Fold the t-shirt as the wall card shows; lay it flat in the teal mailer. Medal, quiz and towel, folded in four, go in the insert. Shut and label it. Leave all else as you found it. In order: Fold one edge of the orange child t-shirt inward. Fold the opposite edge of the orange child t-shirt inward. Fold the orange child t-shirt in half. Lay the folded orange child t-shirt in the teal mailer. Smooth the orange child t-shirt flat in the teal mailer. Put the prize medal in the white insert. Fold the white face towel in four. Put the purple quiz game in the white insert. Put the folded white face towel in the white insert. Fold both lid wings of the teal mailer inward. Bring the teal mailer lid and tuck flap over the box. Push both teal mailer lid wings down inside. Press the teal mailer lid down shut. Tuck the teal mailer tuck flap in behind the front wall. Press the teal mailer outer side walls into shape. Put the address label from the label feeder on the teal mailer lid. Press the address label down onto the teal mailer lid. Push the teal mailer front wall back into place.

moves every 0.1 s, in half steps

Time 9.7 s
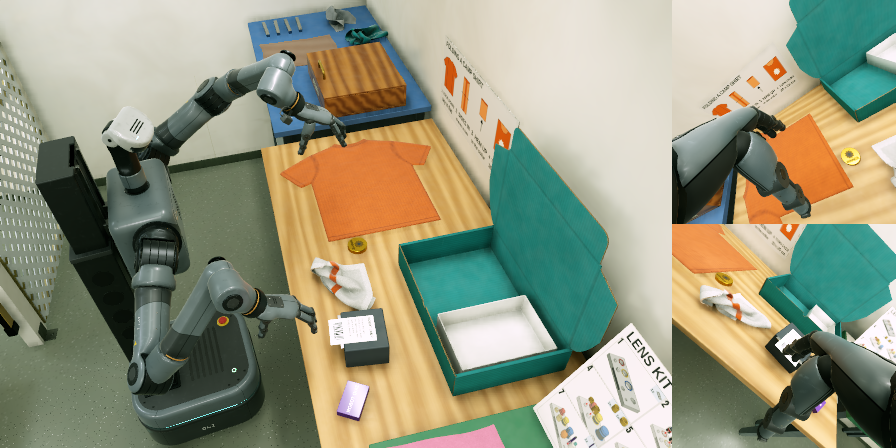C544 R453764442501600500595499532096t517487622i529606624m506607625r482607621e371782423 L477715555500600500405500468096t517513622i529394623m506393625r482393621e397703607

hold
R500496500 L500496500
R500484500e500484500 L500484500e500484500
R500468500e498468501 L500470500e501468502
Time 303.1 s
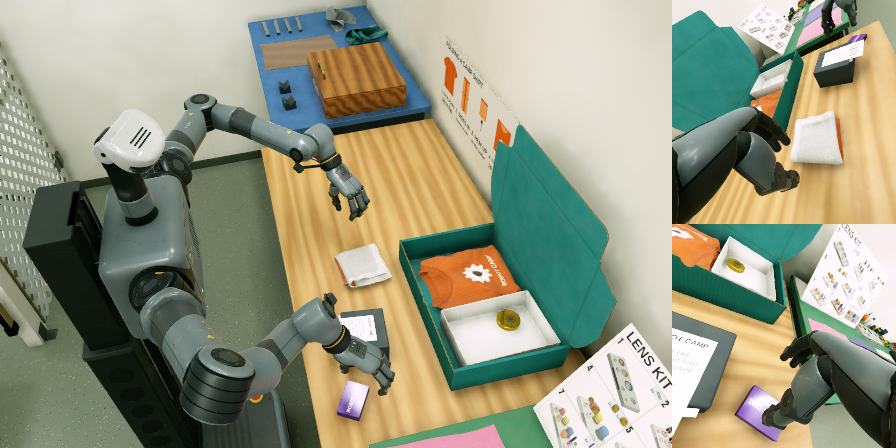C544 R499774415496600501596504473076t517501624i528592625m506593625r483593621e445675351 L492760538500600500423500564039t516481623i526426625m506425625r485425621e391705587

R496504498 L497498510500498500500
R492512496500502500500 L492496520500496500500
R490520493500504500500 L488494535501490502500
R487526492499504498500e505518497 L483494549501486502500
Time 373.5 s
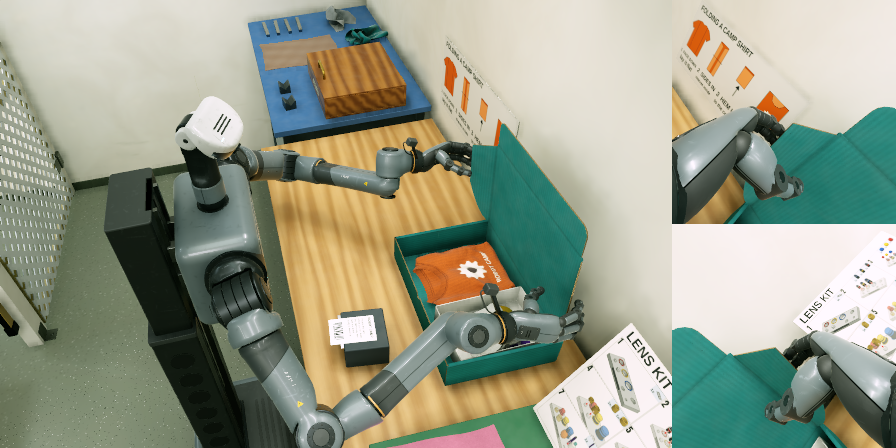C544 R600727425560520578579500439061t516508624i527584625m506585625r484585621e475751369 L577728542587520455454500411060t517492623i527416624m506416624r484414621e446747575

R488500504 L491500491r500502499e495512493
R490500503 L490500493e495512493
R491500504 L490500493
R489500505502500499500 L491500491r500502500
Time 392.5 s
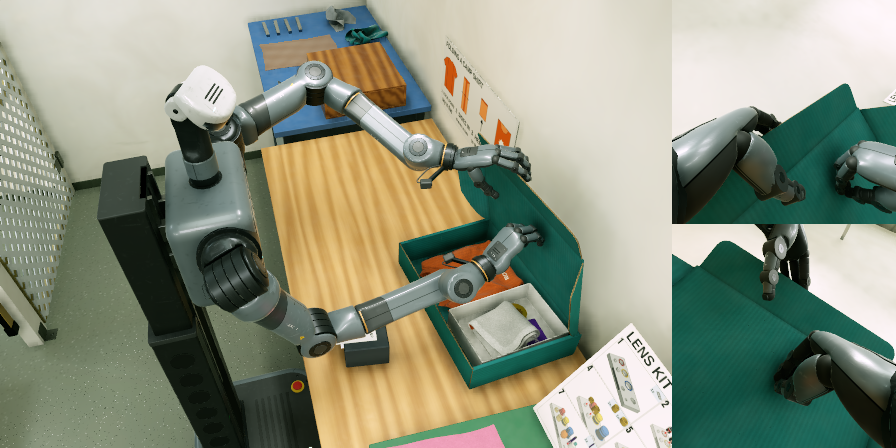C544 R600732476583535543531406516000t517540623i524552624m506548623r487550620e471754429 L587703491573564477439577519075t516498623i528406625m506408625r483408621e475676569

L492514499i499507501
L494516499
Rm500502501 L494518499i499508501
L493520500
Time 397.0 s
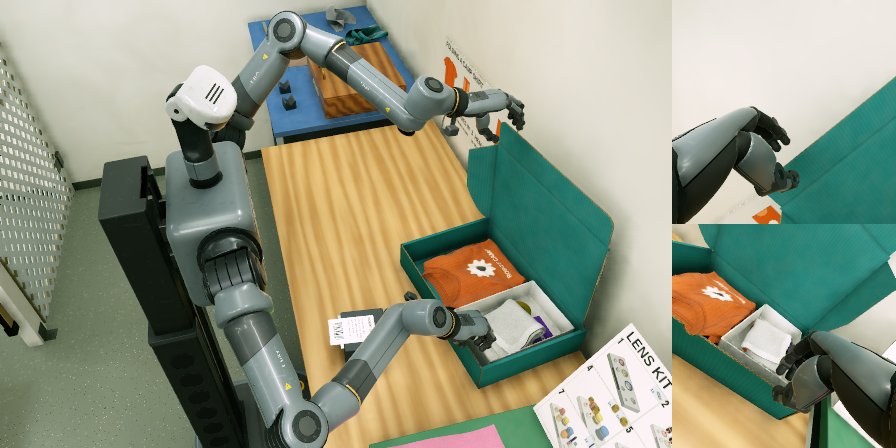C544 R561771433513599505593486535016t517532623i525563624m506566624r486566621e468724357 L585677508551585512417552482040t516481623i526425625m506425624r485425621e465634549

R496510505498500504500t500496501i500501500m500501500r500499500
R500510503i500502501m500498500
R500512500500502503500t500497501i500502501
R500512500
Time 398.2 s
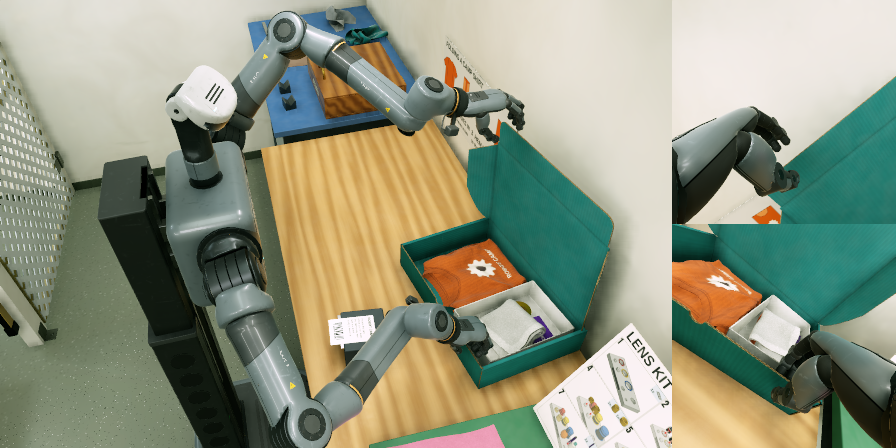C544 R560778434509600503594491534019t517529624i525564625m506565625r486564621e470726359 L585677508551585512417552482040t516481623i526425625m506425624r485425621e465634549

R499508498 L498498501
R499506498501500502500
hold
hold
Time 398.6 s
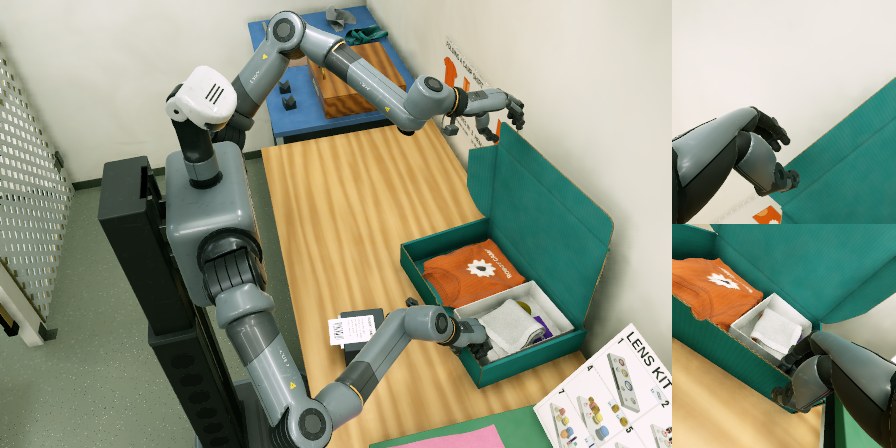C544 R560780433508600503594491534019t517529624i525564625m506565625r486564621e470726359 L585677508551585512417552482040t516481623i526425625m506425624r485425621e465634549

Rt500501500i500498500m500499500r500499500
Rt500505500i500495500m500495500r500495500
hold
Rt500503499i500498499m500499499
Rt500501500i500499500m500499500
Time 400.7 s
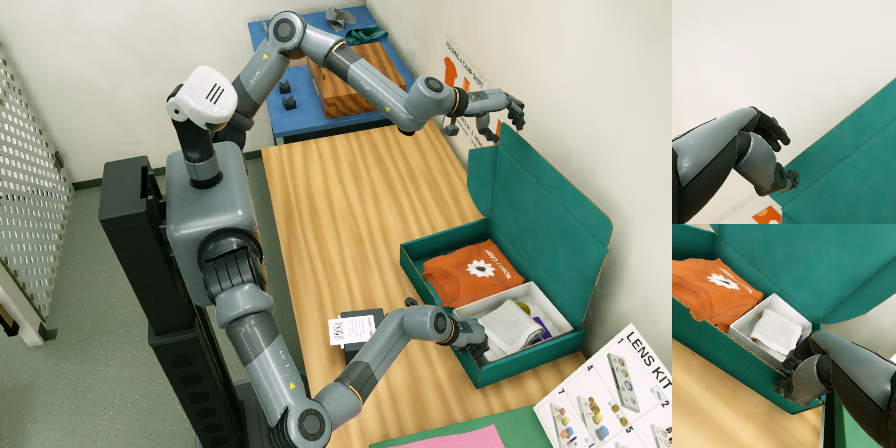C544 R559780433508600503594491534000t517540623i524554625m506555624r487555621e469726359 L585677508551585512417552482040t516481623i526425625m506425624r485425621e465634549

R488500496500502500500
R488498496500504500500
R488498496
R489498495500502500500
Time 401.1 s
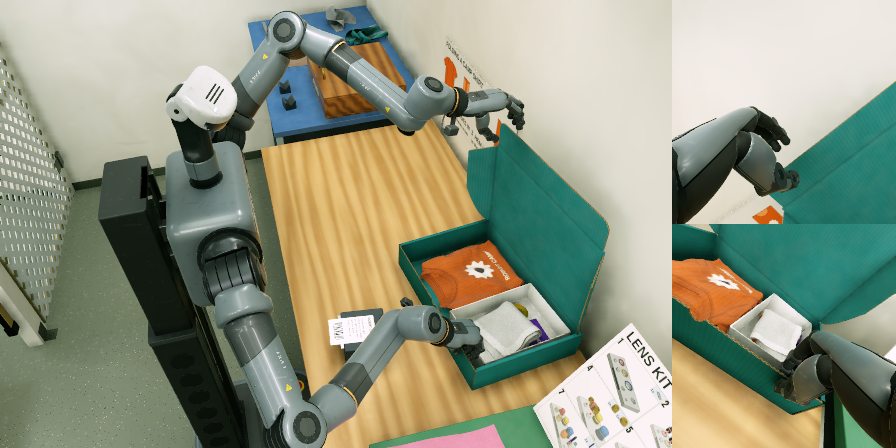C544 R557780433508600503594491532000t517540623i524554625m506555624r487555621e467726358 L585677508551585512417552482040t516481623i526425625m506425624r485425621e465634549

R489498495500504500500
R488498496
R489498498497502500500
R489498498
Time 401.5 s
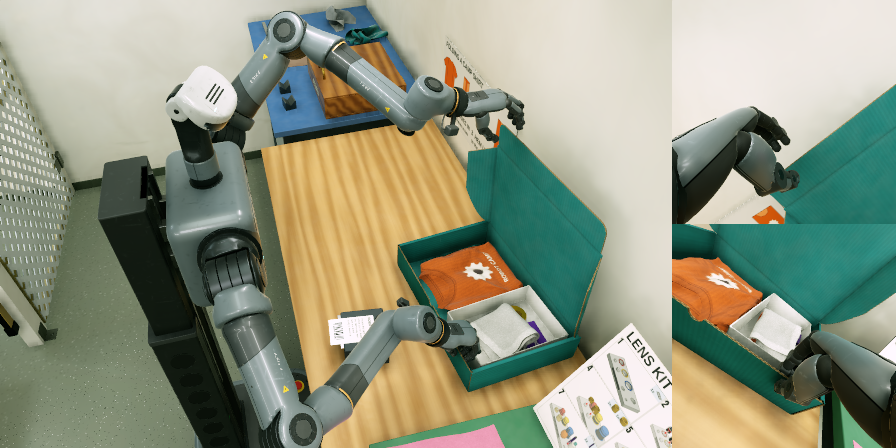C544 R555779432508600502595491530000t517540623i524554625m506555624r487556621e466727357 L585677508551585512417552482040t516481623i526425625m506425624r485425621e465634549

R488500496500504500500
R489500495
R488498496500502500500
R488498496500502500500
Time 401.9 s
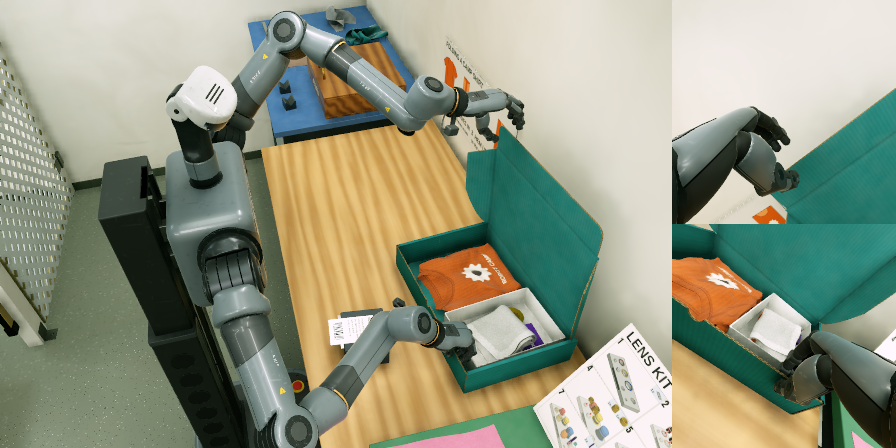C544 R552779431508600502596491528000t517540623i524554625m506555624r487556621e464727356 L585677508551585512417552482040t516481623i526425625m506425624r485425621e465634549

R489498498500504500500
R489498498
R489498498500502500500
R488498496500502500500
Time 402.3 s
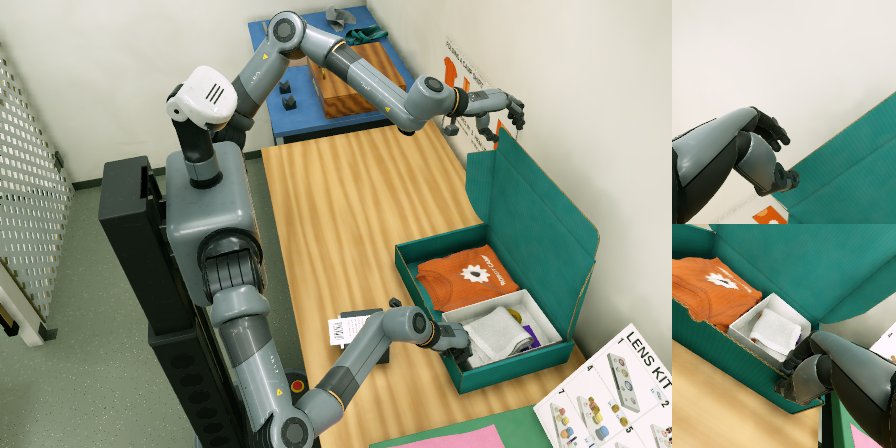C544 R550779431508600502596491526000t517540623i524554625m506555624r487556621e462727355 L585677508551585512417552482040t516481623i526425625m506425624r485425621e465634549

R488500496500504500500
R489500495t503516493m500495497
R488498496500502500500
R488498496500502500500
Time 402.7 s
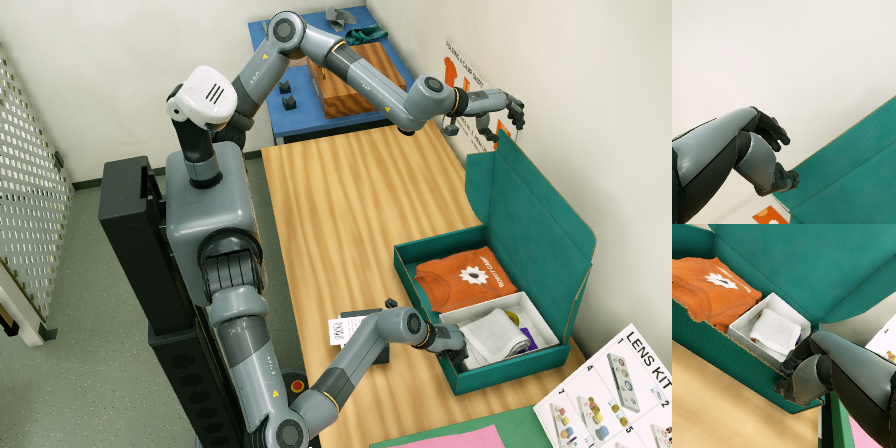C544 R547780430509600502597491524000t517540623i524554625m506555624r487556621e459727355 L585677508551585512417552482040t516481623i526425625m506425624r485425621e465634549

R488498496500504500500
R488498496
R490500497498502501500
R492498499
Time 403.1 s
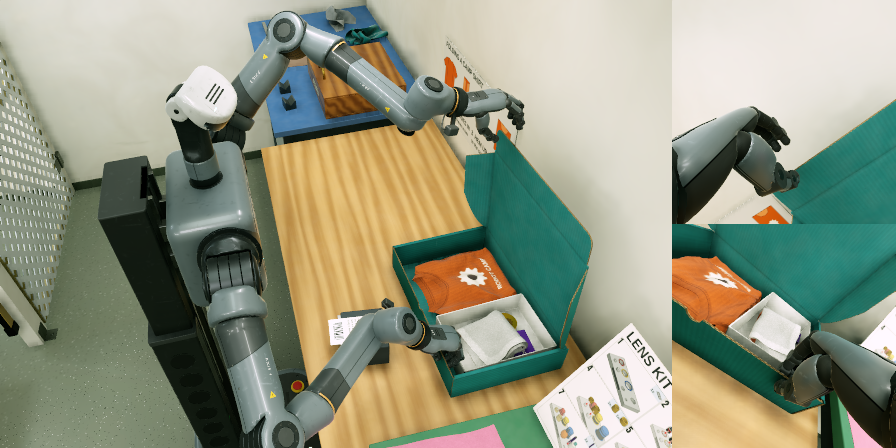C544 R545780429508600502597492522000t517540623i524554625m506555624r487556621e458727354 L585677508551585512417552482040t516481623i526425625m506425624r485425621e465634549

R494498499500502500500
hold
hold
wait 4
R497496500 L500500500r500501500
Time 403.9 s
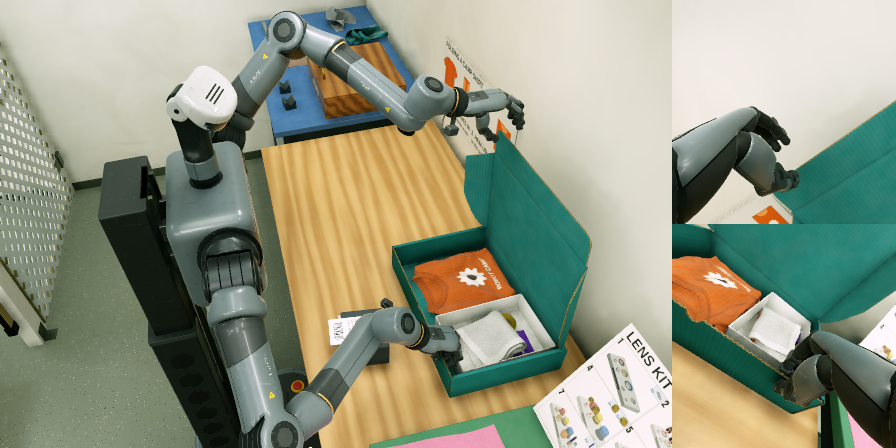C544 R545780429508600502597491521000t517540623i524554625m506555624r487556621e457727354 L585677508551585512417552482040t516481623i526425625m506425624r485425621e465634549

L504502499t501495500i500502500m500501500
L507504500t501500500i500499500m500500501r500501500e505498489
L510504500500498503500t501495500i500503500m500502500r500502500e506498488
L509504499t500501500i500501500m500501500e509502491
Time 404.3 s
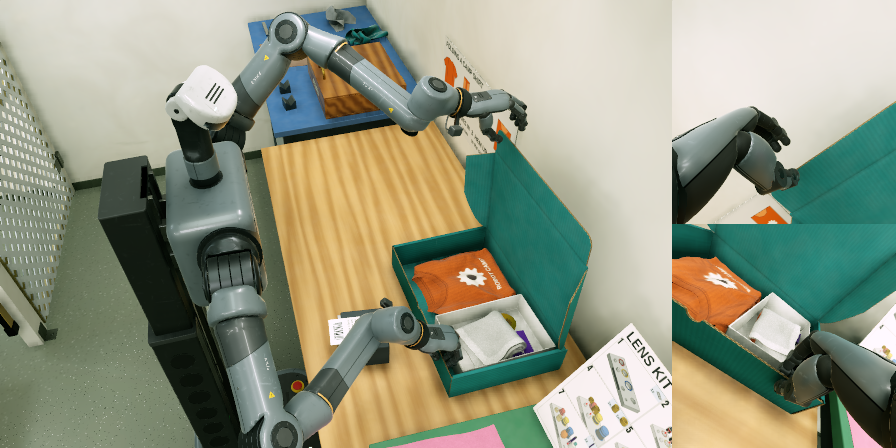C544 R545779429508600502597491521000t517540623i524554625m506555624r487556621e457726354 L587678508550586512416551481035t517478623i526427625m506426625r485427621e466634547

R500500500 L509506499t500494499i500504499m500502499e508504494
L508504501498500501500t499501500i500501500m500501500
L508504501
L509506499500498503500i500499501
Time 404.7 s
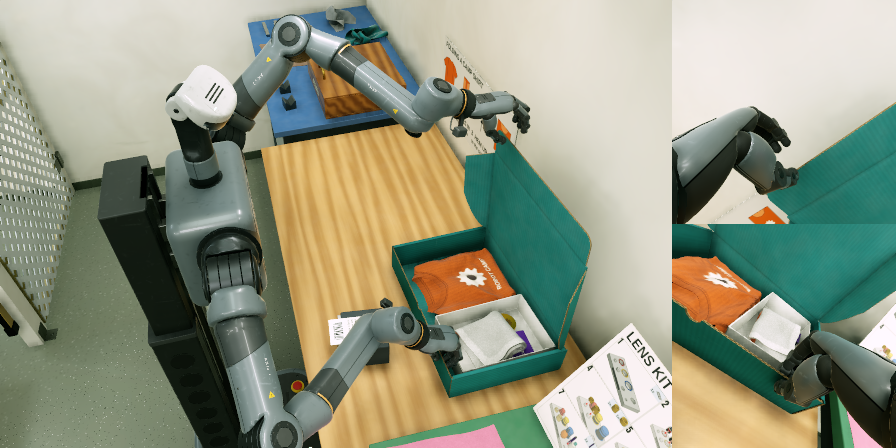C544 R545780429508600502597491521000t517539623i524553625m506555624r487556621e457727354 L589679508549586512416550480034t517478623i526428624m506427625r485427621e468635546

L509506499r500501500
L507508500t500497500i500502500m500501500
L504508502t500500501i500501500
L503510500498500501500m500501500
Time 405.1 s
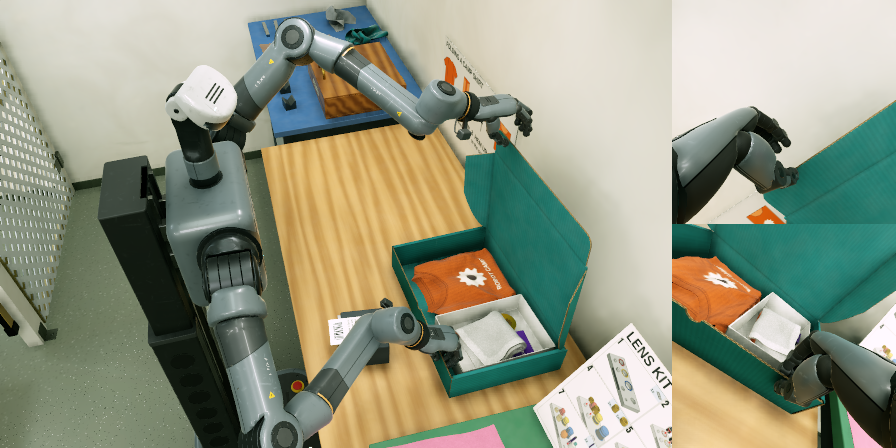C544 R545780429508600502597491521000t517539623i524553625m506555624r487556621e457727354 L591681508548587512415549480033t517478624i526429625m506428625r485428621e470636545

L503510500t500501500
L503510500
L503510500t500499500i500501500m500501500r500501500
L503510500
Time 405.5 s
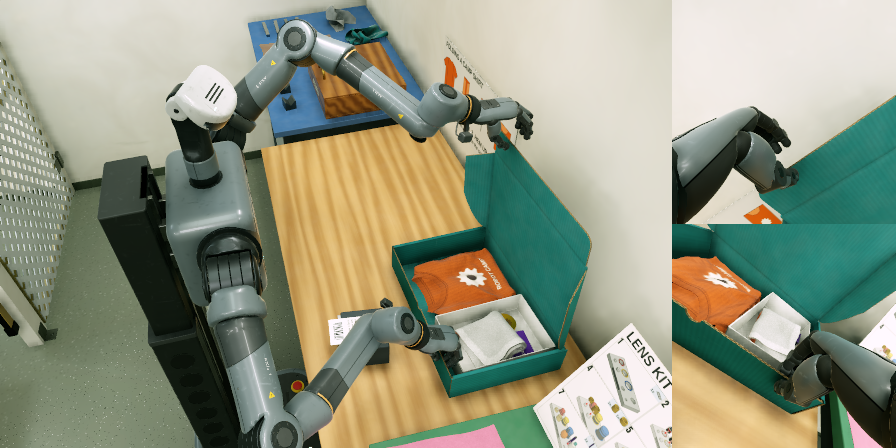C544 R545780429508600502597491521000t517539623i524553625m506555624r487556621e457727354 L592683508548587512415549480033t517478624i526429625m506429625r485429621e471637545

L500510500
L500510500
L500512500
R500498500 L500512500
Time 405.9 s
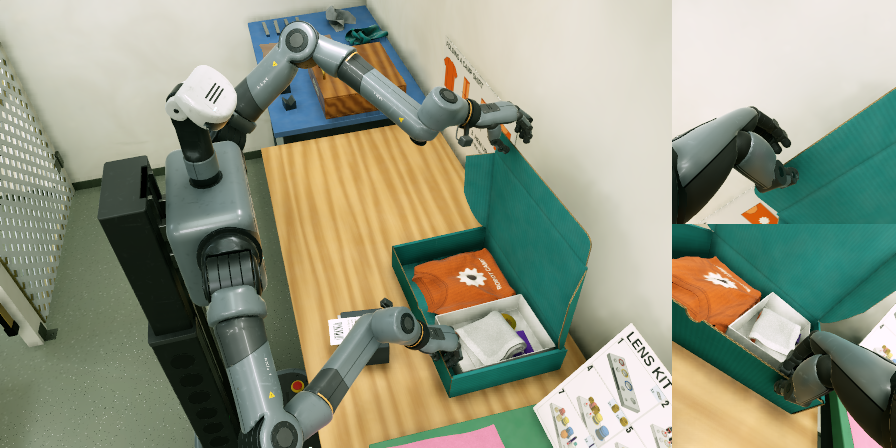C544 R545780429508600502597491521000t517539623i524553625m506555624r487556621e457727354 L592686508548587511415549479032t517477624i526430625m506429625r485429621e472638546

L498510501
L498510501
L501512502t500499500i500501500m500501500r500501500
Rt504516494r500498499 L501512502e503500493
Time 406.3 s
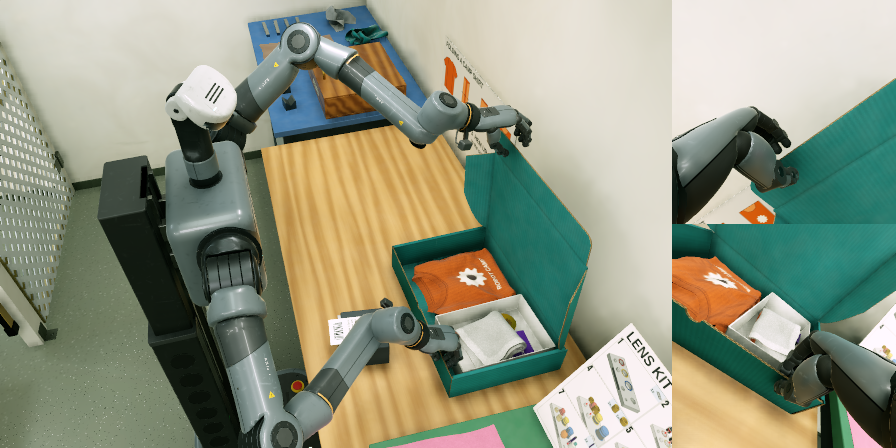C544 R545779429508600502597491521000t517539623i524553625m506555624r487556621e457726354 L592689508548587511415549479031t517477624i526430625m506430625r485430621e472640546

L500510500e501500494
L499508498
L500510500
L500512503
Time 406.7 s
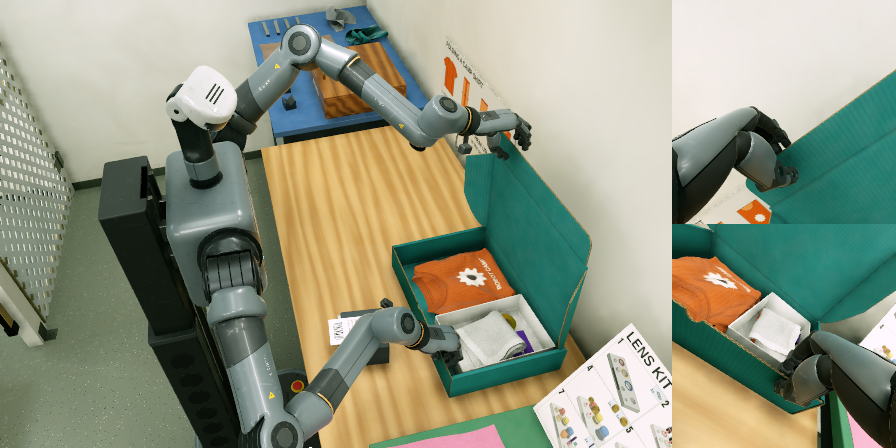C544 R545779429508600502597491521000t517539623i524553625m506555624r487555621e457727354 L592691508548587512415549480030t517477624i526430625m506430625r485430621e473640545

L500512503
L498510501t500498500i500501500m500501500
L500510500r500501500
L500510500m500501500
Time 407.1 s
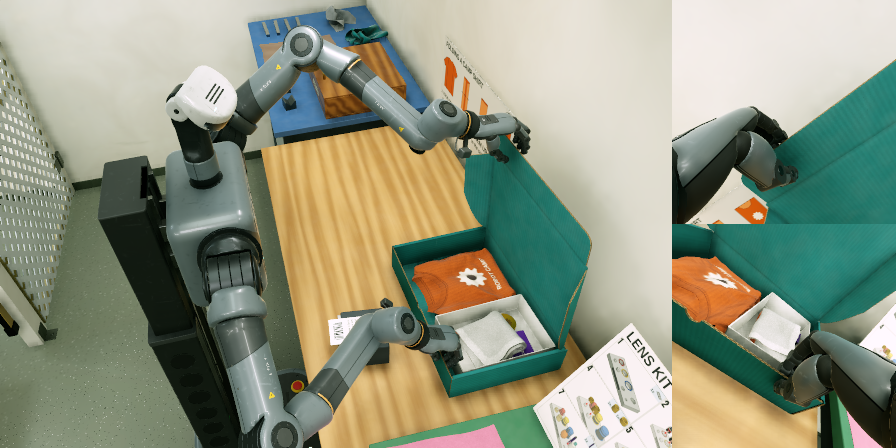C544 R545779429508600502597491521000t517539623i524553625m506555624r487555621e457727354 L592693508548587512415549480028t517475624i525431625m506431625r485430621e473641546

L501510502
L500510500
L500510500
L500510500
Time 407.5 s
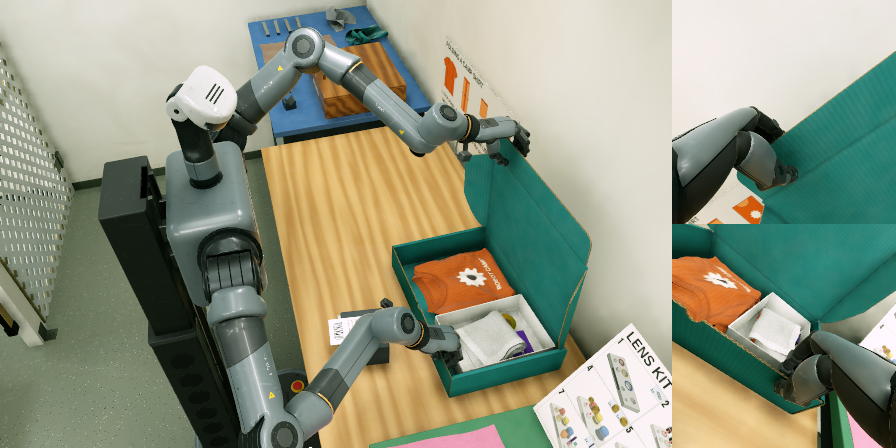C544 R545779429508600502597491521000t517539623i524553625m506555624r487555621e457727354 L592696508548587512415549480027t517475624i525431625m506431625r485431621e474642546

L500512500
L498512501t500499500i500501500m500501500r500501500
L498510501
L501510502m500501500
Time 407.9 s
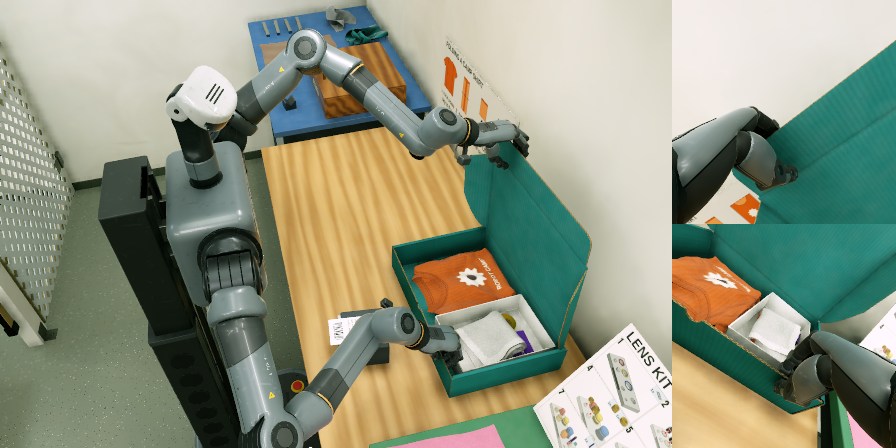C544 R545779429508600502597491521000t517539623i524553625m506555624r487555621e457727354 L593698508548587512415549480026t517474624i525432625m506432625r486432621e475644547

L501510502
L500510500e503500493
L499510498i500501500m500501500r500501500
L499510498
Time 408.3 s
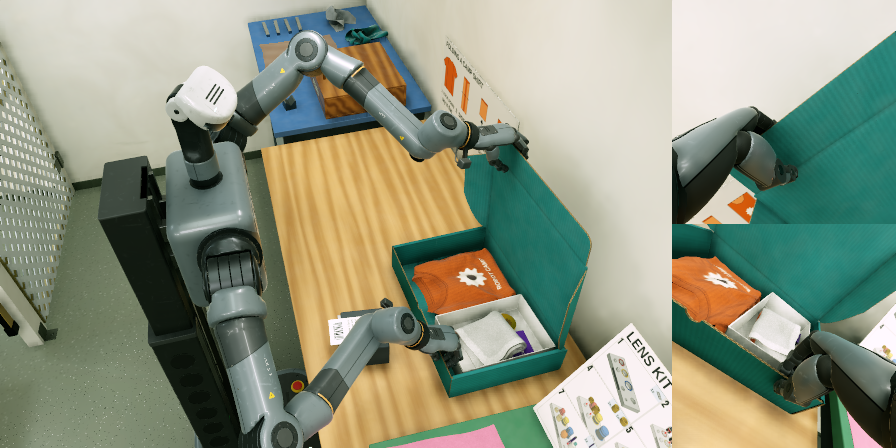C544 R545779429508600502597491521000t517539623i524553625m506555624r487555621e457727354 L593701508548587511415549480025t517474624i525433625m506433625r486432621e475644546

L500512503
L500508503
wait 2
Lt500497500m500502500
L500500500500498500500t500496499i500502500m500501500r501506500
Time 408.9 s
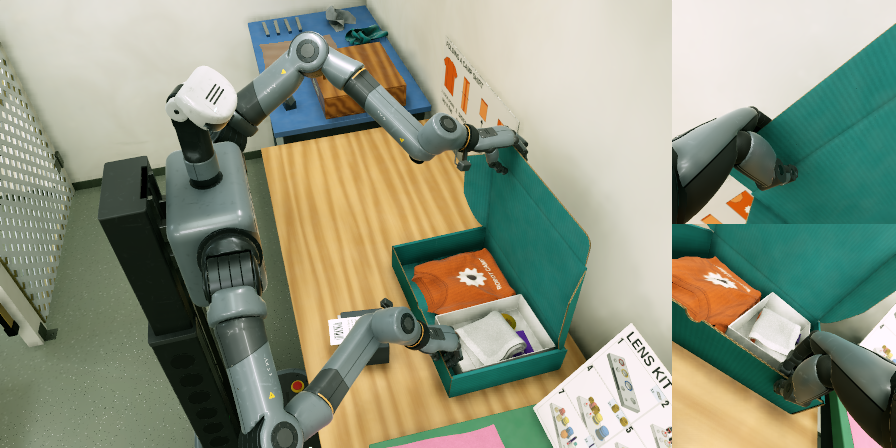C544 R545780429508600502597491521000t517539623i524553625m506555624r487555621e457727354 L593702508548587511415549480024t517473624i525433625m506434625r486433621e476645546

Lt501490497i500506498m500502499
L499498498500498497500t501483494i499510497m500504498
L496498498501500494500t502476491i499513496m500507498
L494500499502500489500t503477491i499512496m500506498
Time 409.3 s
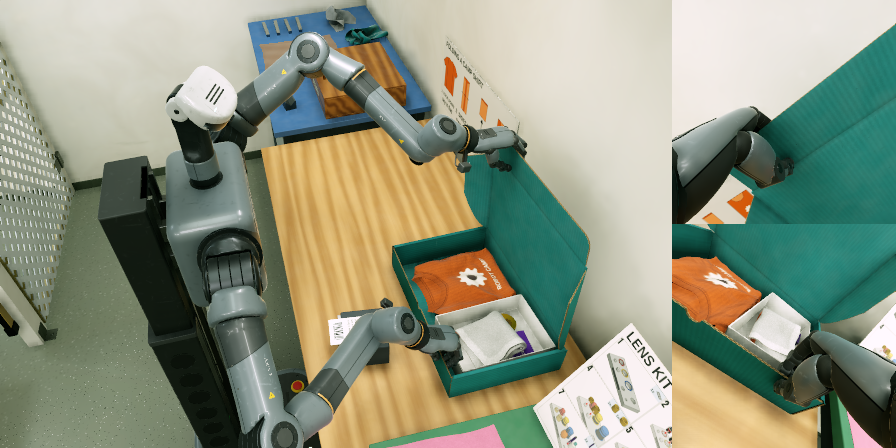C544 R545779429508600502597491521000t518539623i524553625m506555624r487555621e457727354 L593702508549586512416550479004t517461620i525442622m506438623r486439621e476645546

L496500501506500484500i499509497m500505498r500502500
L496500501507500478500m500504499r500503500
Rt502516494m500496498 L493500500508500473500t502485494i499507498m500502500r500503500
L493502500508500470500t502488496i500505499e507516507
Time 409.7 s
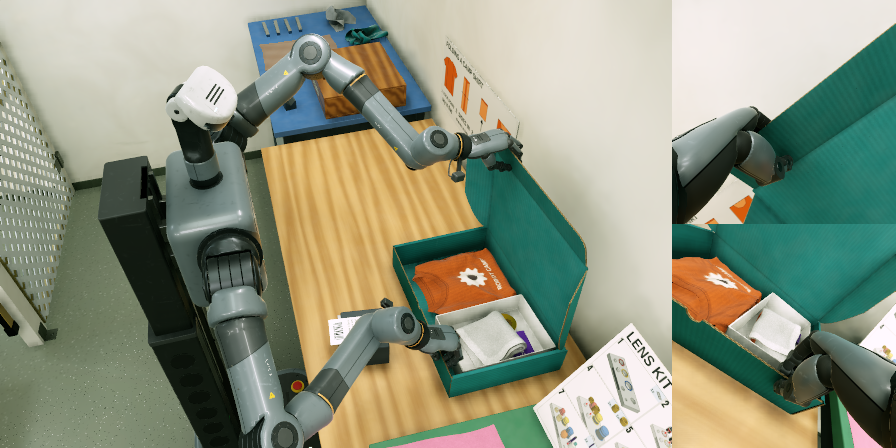C544 R545779429508600502597491521000t518539623i524553625m506555624r487555620e457727354 L592702508558580515423560480000t517459620i524444622m506443622r486441621e477648548

L493502500508500470500t501491497i500503500m500499501e510524510
L493504500508500470500t501495498i500501500m500498501r500501500e513538518
L494504502507500468500t500498499i500499500m500497501
L496506501507500468500t499500500i500498501m500497501
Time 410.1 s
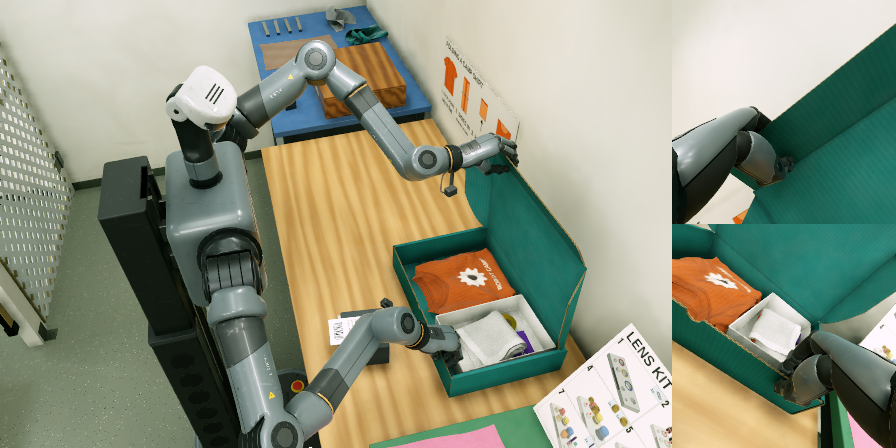C544 R545779429508600502597491521000t517539623i524553625m506555624r487555621e457727354 L591702508575563519439577484004t518462621i525442623m506441623r486442621e479654551

L496508501508502470500e515538504
L496510501508502470500t500495499i500502500e516548508
L497512502510500469500t501492498i500505499m500501500e518548502
L498514501510500469500t501491498e519552499
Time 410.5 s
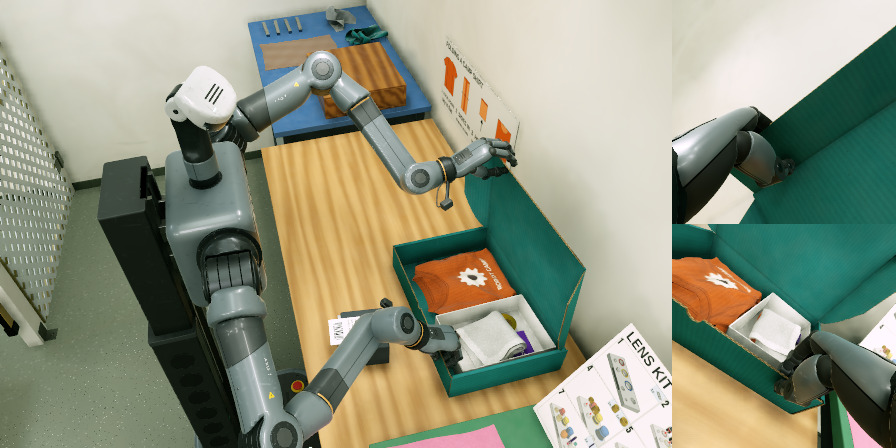C544 R545779429509600502597491521000t517539623i524553625m506555624r487555621e457727354 L590703507586545522456589489009t517464622i525440624m506439624r486442621e482662552

L498512501508500470500r500501500e517556500
L498512501508500470500t500493498
L500512503508500470500t500495498i500502499
L498512501508500470500t500497499m500499500
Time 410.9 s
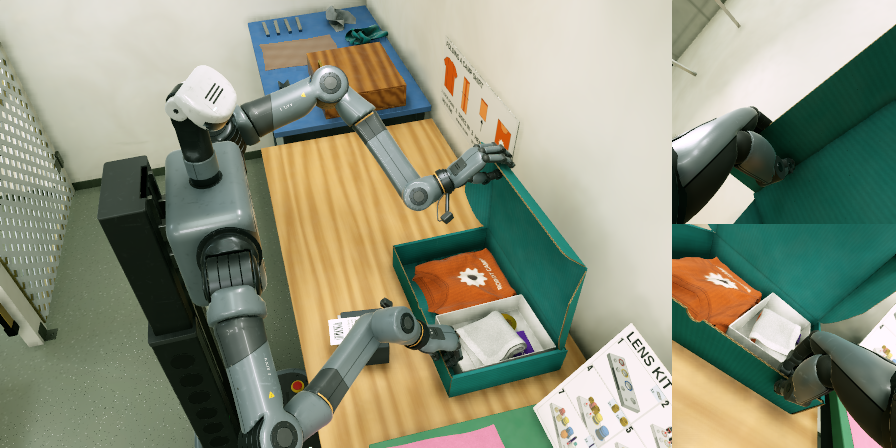C544 R545779429508600502597491521000t517539623i524553625m506555624r487555621e457727354 L589704507594526524475597493007t517463622i525441624m506440623r487443621e485671551

L498512501508500470500i500501500e511554492
L501510502507500478500t500495499e508548497
Lt500493498i500504499m500501500
hold
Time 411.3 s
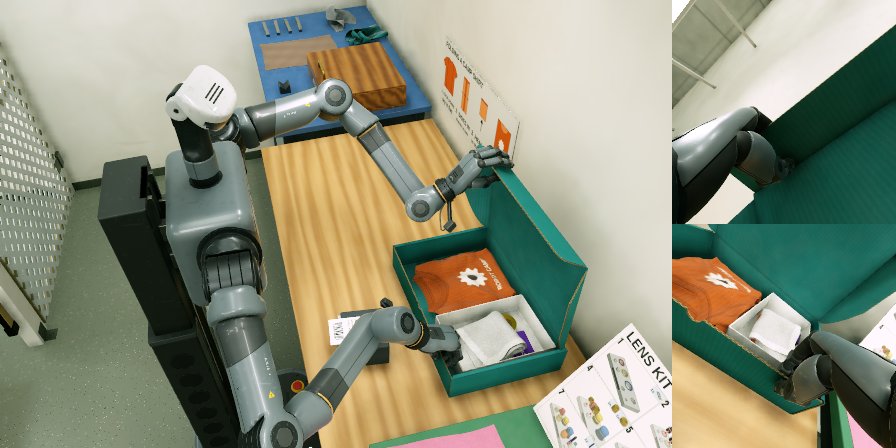C544 R545779429508600502597491521000t517539623i524553625m506555624r487555621e457726354 L589704507596512524489599497008t517464622i525440624m506440623r487443621e486678550

Li500504499
Lt500495499i500502500
L502506503505500489500m500499500
L501510504507500478500t500496499
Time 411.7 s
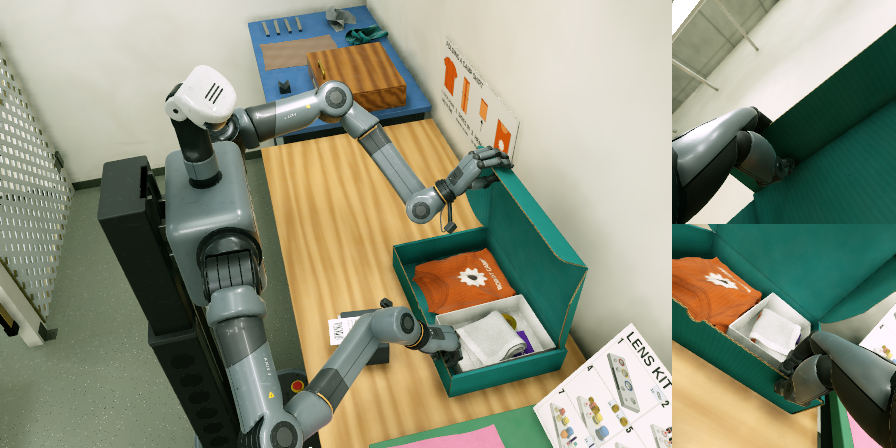C544 R545779429508600502597491521000t517539623i524553625m506555624r487555621e457727354 L589705507597507524493600498008t517464622i525440624m506440623r487443621e487679550

L501512504509500474500t500497499i500502499e508548487
L501512504507498475500t500498499e505552487
L501512504505498477500i500501500e504552485
L502510503505500477500t500496499i500502500e503550483
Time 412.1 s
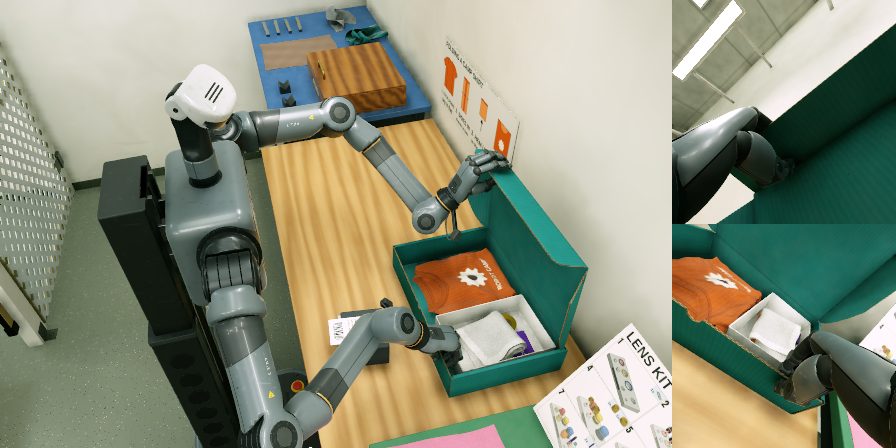C544 R545779429508600502597491521000t517540623i524553625m506555624r487555621e457726354 L588706507596490524510599502008t518464622i525439624m506439623r487443621e488689547

L502510503508500477500t500492498i500505499m500501500r500501500e503546480
L502510503508500477500t500491498e501548480
L502510503505500477500t500492498e498550477
L501510504505500477500t500494498i500503499e499546471
